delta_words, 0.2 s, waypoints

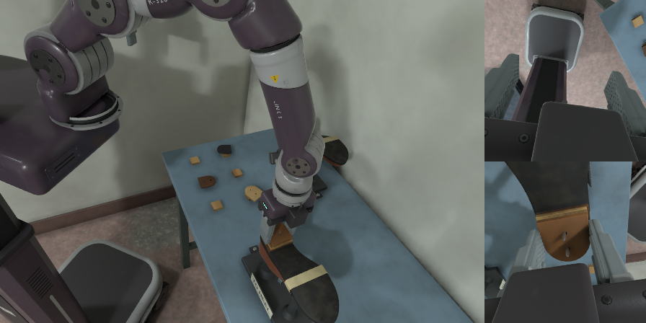R 125 550 373, 0 100 1, -91 0 -41, 49. L -305 358 825, 0 100 0, 93 0 -36, 94. Base. Camera 730, 6 69 72, 100 -9 0

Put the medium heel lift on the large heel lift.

R right 1 down 5 tipaway 0 open 13 L right 1 B500499500
